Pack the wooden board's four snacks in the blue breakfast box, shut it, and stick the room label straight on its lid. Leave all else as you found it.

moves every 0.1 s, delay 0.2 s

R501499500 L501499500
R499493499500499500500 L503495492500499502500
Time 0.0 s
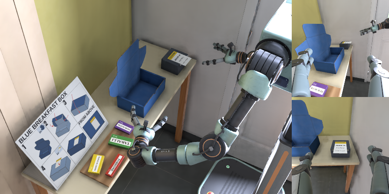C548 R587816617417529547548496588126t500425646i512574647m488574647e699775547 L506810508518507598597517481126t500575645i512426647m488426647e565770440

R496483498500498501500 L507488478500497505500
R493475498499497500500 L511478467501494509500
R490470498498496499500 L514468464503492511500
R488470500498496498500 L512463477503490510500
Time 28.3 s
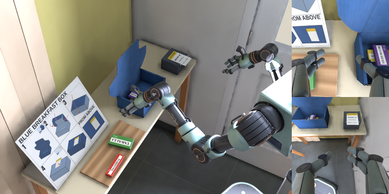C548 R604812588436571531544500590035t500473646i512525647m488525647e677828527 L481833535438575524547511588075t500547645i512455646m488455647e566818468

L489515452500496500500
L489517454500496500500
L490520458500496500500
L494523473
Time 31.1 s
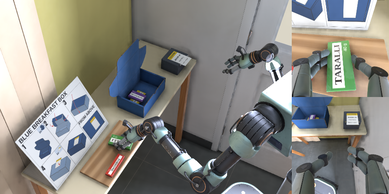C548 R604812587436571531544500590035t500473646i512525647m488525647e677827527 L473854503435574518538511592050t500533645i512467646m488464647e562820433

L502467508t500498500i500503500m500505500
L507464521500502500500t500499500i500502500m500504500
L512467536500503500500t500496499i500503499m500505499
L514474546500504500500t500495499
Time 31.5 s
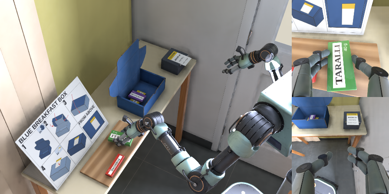C548 R604812587436571531544500590035t500473646i512525647m488525647e677828527 L473845506436574519539511591052t500534646i512467647m488464647e560820433

L514480548500504500500t500494499
L515484548500504500500t500493499i500504500m500506499
L515485549500504500500t500492498i500505499m500507499
L515487549500504500500t500491498
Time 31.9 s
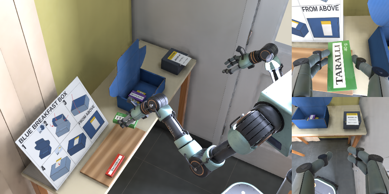C548 R604812588436571531544500590035t500473646i512525647m488525647e677827527 L479835525437575522545511589052t500535645i512467646m488464647e563820453

L515489550500504500500t500492499i500505499
L515492550500504501500t500493499
L515493550501505501500
L516495551501505500500
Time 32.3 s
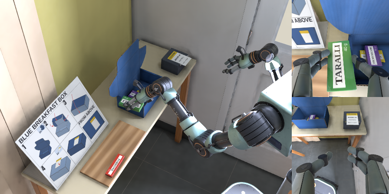C548 R604812588436571531544500590035t500473646i512525647m488525647e677827527 L485831547439575526550511586051t500534645i512467646m488464647e569816474

L515496548500504500500t500494499m500506499
L513497543500504500500
L511498535501503500500
L507498520501502500500
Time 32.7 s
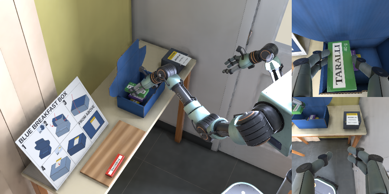C548 R604812588436571531544500590035t500473646i512525647m488525647e677827527 L491829569440575530555511583051t500534645i512467646m488464647e572808489

hold
hold
hold
L500499499
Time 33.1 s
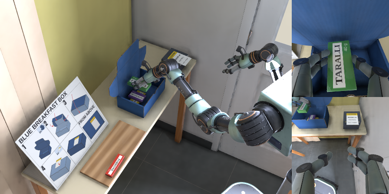C548 R604812588436571531544500590035t500473646i512525647m488525647e677828527 L493829577441574531557511581051t500534645i512467646m488464647e573804495

hold
L500508500
L498523500
L496535500
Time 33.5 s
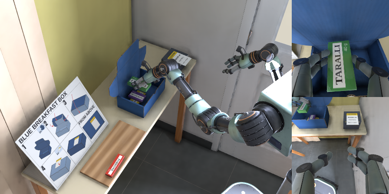C548 R604812588436571531544500590035t500473646i512525647m488525647e677828527 L493829577441574532557511581051t500534645i512467646m488464647e573804495

L496537501
L497535501
L498525500
L499514499
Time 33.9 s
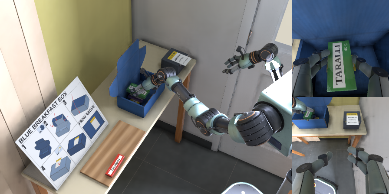C548 R604812588436571531544500590035t500473646i512525647m488525647e677828527 L491844577441574531557511581051t500534645i512467646m488464647e571804493

L500505499
L501501499
hold
hold
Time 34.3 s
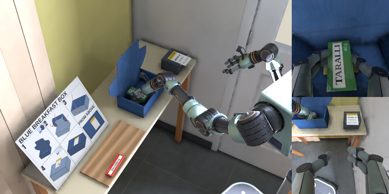C548 R604812587436571531544500590035t500473646i512525647m488525647e677827527 L491849577441574532557511581051t500534645i512467646m488464647e570804493

L501500499t500497500i500502500m500503500
L501499499t500501500i500501500m500501500
Lt500502500i500498500m500499500
Lt500503500i500497500m500497500
L500498499t500504500i500495500m500496500
L500496499t500506500i500492500m500494500
L501487498i500493500m500496500
L503477498m500499500
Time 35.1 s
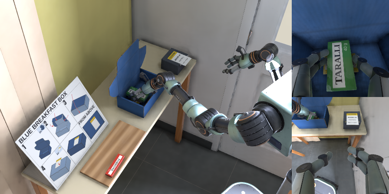C548 R604812588436571531544500590035t500473646i512525647m488525647e677828527 L491849577441574531557511581059t500538645i512464646m488461647e570804493

L505471498t500502500i500498500
L505469497
L504471497
L503475497
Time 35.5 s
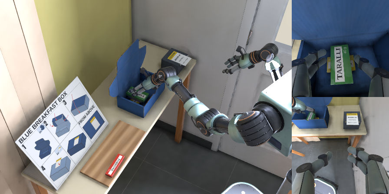C548 R604812588436571531544500590035t500473646i512525647m488525647e677828527 L492840577441574532557511581067t500542645i512459646m488458647e572805493

L502484498
hold
hold
hold
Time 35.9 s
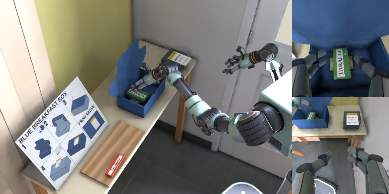C548 R604812588436571531544500590035t500473646i512525647m488525647e677827527 L493832576441574532557511581067t500543645i512458646m488458647e573804494

hold
L497498485499506500500t500496500i500504500m500504500
L493497469499512500500t500495500i500505500m500505500
L491498458499516500500t500495500i500505500m500505500
L490498455499518500500t500495500i500505500m500505500
L489498455498519500500t500498500i500502500m500502500
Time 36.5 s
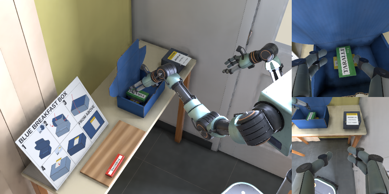C548 R604813588436571531544500590035t500473646i512525647m488525647e677828527 L492831571444575536564512576062t500540645i512461646m488461647e572808489

L489498455498520500500t500492499i500506500m500506499
L490499454498520500500t500497500i500502500m500502500
L490500455498519500500t500491499i500507499m500507499
L490502453498519500500t500502500i500499500m500499500
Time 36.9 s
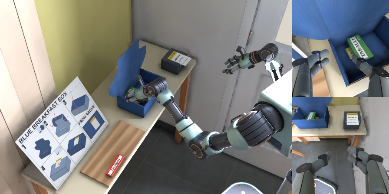C548 R604812588436571531544500590035t500473646i512525647m488525647e677828527 L487831552455576548582514555053t500535645i512465646m488465647e562816468

L490503454499519499500i500499500
L490504455499520499500
L490505456498519500500
L490506454498519500500
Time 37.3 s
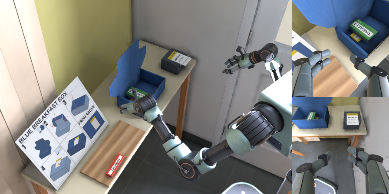C548 R604812587436571531544500590035t500473646i512525647m488525647e677828527 L483832532470577556594515529048t500532645i512468646m488468646e549814442

L490507455499520499500
L490507455499520499500
L490507455498520500500
L490506456498519500500
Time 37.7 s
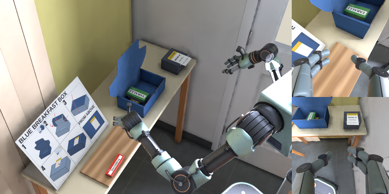C548 R604812587436571531544500590035t500473646i512525647m488525647e677827527 L479835513487579561599515501050t500534645i512467646m488467646e541803421

L491506456498519500500
L491507456498519500500
L491507457498519500500
L491508457498520500500
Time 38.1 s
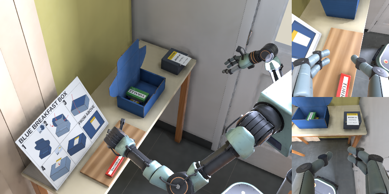C548 R604812587436571531544500590035t500473646i512525647m488525647e677827527 L475838494505580559595515472050t500534645i512467646m488467646e536793412

L491511459498519501500
L495519471499513501500
L498523484499508500500
L501516493
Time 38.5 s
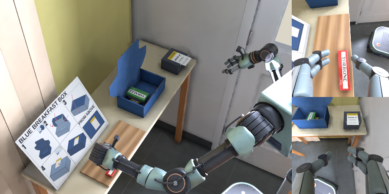C548 R604812587436571531544500590035t500473646i512525647m488525647e677827527 L470843475521581554583514447050t500534645i512467646m488467646e532790415

hold
hold
L501499500
L501499500
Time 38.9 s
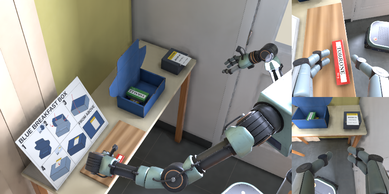C548 R604812587436571531544500590035t500473646i512525647m488525647e677827527 L470850471525582552579513441050t500534645i512467646m488467646e531791419

L501500501t500497500i500504500m500504500
L500506502t500489500i500511500m500512500
L499513503i500511500
L499513502t500498500i500502500m500502500
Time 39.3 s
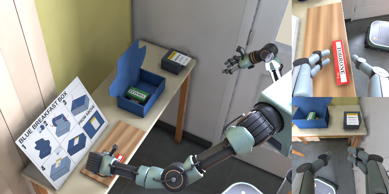C548 R604812587436571531544500590035t500473646i512525647m488525647e677827527 L470850471525582552580513441050t500534645i512468646m488467646e531791419

L500508501t500493499i500506499m500505499
L501504500t500487496i500510497m500510497
Lt500483495i500514496m500514496
L501504499
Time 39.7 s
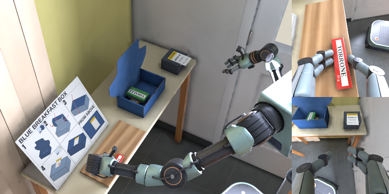C548 R604812587436571531544500590035t500473646i512525647m488525647e677827527 L469854472525582552580513441033t500525645i512476646m488475646e531792424

L501504499499499500500t500486496i500506499m500514497
hold
L501503499t500487496
L501500499t500490497i500499501m500513498
